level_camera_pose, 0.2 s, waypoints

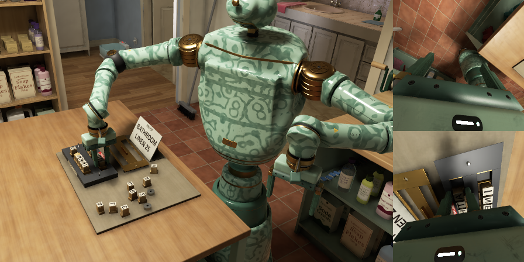R -317 750 1086, 0 100 0, -82 0 -57, 32. L 281 617 741, 0 100 0, -83 0 56, 110. Base. Camera 799, 2 49 87, 100 -4 0
R421687522500600500418500443032 L570654435500600500417500556110 B500500500

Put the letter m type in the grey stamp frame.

R421684521
